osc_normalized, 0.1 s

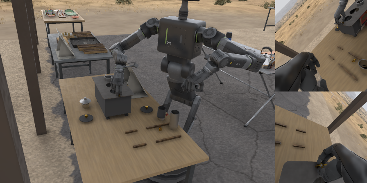R 506 -110 198, 0 0 -100, 86 51 0, 6, tips 9 36 123, 22 55 122, 4 60 125, -10 41 56, -21 41 51. L 448 340 341, 0 -1 -100, -70 71 -1, 24, tips 17 -20 107, 16 -73 108, 6 -43 75, -10 -40 66, -22 -39 60. Base. Camera 1483 755 883, -72 -53 -45, -61 79 4

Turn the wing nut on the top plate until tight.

[0.000, 0.003, 0.000, 0.001, 0.003, -0.288, 1.00, 0.006, 0.001, -0.001, 0.000, 0.000, 0.000, 0.000, 0.000, 0.000, -0.001, 0.008, -0.003, -0.003, 0.008, -0.002, 0.000, 0.000, 0.000, 0.000, 0.000, 0.000, 0.51, 0.000, 0.000, 0.000, 0.000, 0.000, 0.000, 0.000, 0.000, 0.000, 0.000, 0.000, 0.000, 0.000, 0.000, 0.000, 0.000, 0.000, 0.000]
